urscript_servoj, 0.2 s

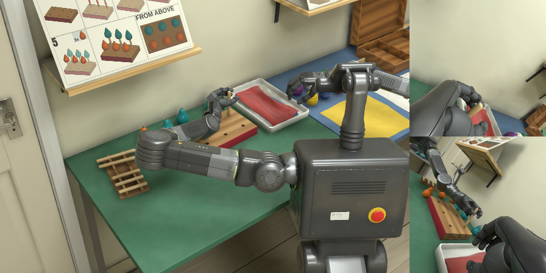R joints 112 34 -86 96 130 -36 -38, 542 55 128, 6 49 -87, 10 86 50, 26, tips 15 26 125, 21 67 126, 4 68 125, -12 68 122, -27 69 109. L joints -3 101 3 125 140 23 40, 566 280 128, 54 -83 -10, -84 -54 0, 24, tips 16 -30 123, 25 -68 125, 6 -70 124, -10 -41 60, -21 -40 55. Torso joints 108. Base. Camera -870 431 1083, 78 -2 -62, -3 -100 0
servoj([1.9591, 0.5947, -1.5070, 1.6710, 2.2605, -0.6257, -0.6588]) # right
rq_move(185) # right
set_thumb([0.015, 0.026, 0.125]) # right
set_index([0.021, 0.067, 0.126]) # right
set_middle([0.004, 0.068, 0.125]) # right
set_ring([-0.012, 0.068, 0.122]) # right
set_little([-0.027, 0.069, 0.109]) # right
servoj([-0.0572, 1.7666, 0.0588, 2.1856, 2.4354, 0.4058, 0.6913]) # left
rq_move(193) # left
set_thumb([0.016, -0.030, 0.123]) # left
set_index([0.025, -0.068, 0.125]) # left
set_middle([0.006, -0.070, 0.124]) # left
set_ring([-0.010, -0.041, 0.060]) # left
set_little([-0.021, -0.040, 0.055]) # left
set_torso([0.108])
set_base([0.000, 0.000, 0.0000])

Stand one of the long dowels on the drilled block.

servoj([1.9582, 0.5945, -1.5067, 1.6704, 2.2609, -0.6260, -0.6595]) # right
rq_move(184) # right
set_index([0.021, 0.068, 0.126]) # right
set_middle([0.004, 0.067, 0.125]) # right
servoj([-0.0599, 1.7677, 0.0604, 2.1857, 2.4358, 0.4075, 0.6914]) # left
rq_move(138) # left
set_thumb([0.015, -0.018, 0.124]) # left
set_index([0.024, -0.077, 0.125]) # left
set_middle([0.006, -0.077, 0.125]) # left
set_ring([-0.010, -0.040, 0.065]) # left
set_little([-0.021, -0.040, 0.057]) # left
set_base([0.000, 0.000, -0.0006])
